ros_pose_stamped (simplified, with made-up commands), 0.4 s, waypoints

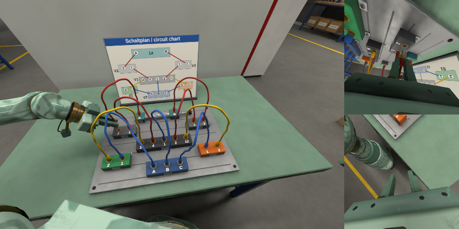R 332 -391 181, 8 42 -90, 99 -16 1, 34. L 407 316 97, 40 -56 -73, 81 58 0, 13. Base. Head 12 47. Camera 143 17 496, 66 14 -74, 21 -98 0
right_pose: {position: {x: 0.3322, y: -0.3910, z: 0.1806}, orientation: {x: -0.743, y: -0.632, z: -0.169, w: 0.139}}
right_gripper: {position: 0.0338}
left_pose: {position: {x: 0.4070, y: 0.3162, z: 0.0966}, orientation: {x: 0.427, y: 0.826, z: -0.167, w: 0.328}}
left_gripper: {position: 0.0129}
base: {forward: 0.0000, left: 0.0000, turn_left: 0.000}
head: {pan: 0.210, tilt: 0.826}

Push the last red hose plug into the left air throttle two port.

right_pose: {position: {x: 0.3320, y: -0.3910, z: 0.1806}, orientation: {x: -0.745, y: -0.630, z: -0.171, w: 0.140}}
left_pose: {position: {x: 0.4069, y: 0.3165, z: 0.0861}, orientation: {x: 0.427, y: 0.826, z: -0.167, w: 0.328}}
left_gripper: {position: 0.0000}
base: {forward: 0.0000, left: 0.0000, turn_left: 0.001}
head: {pan: 0.208, tilt: 0.826}
